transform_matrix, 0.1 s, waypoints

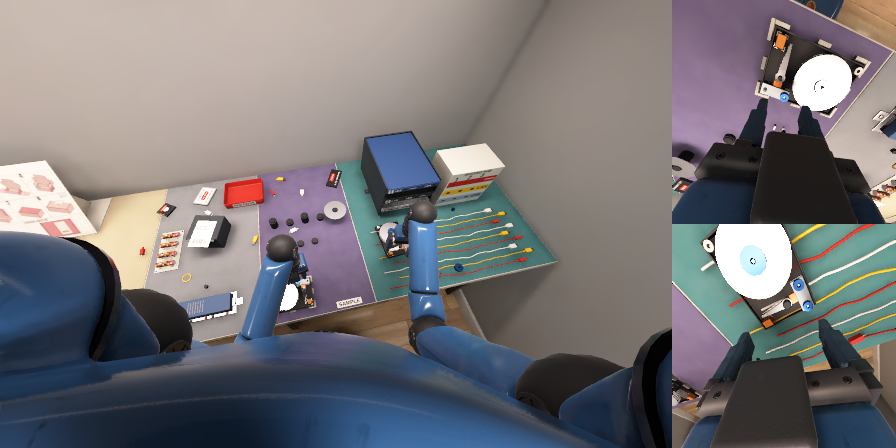R 490 -181 74, 0 1 -100, 8 -100 -1, 94. L 325 180 76, 0 0 -100, -48 88 0, 46. Base. Camera 98 10 821, 52 7 -85, 14 -99 0
right matrix: 0.997 0.082 0.004 0.490 0.082 -0.997 0.006 -0.181 0.004 -0.006 -1.000 0.074; gripper: 0.094
left matrix: -0.877 -0.481 -0.004 0.325 -0.481 0.877 -0.002 0.180 0.004 0.000 -1.000 0.076; gripper: 0.046
base: 0.000 0.000 0.000

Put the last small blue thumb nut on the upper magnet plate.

right matrix: 0.997 0.082 0.004 0.490 0.082 -0.997 0.006 -0.181 0.004 -0.006 -1.000 0.073
left matrix: -0.882 -0.472 -0.004 0.325 -0.472 0.882 -0.002 0.180 0.004 0.000 -1.000 0.076
base: 0.000 -0.001 0.007
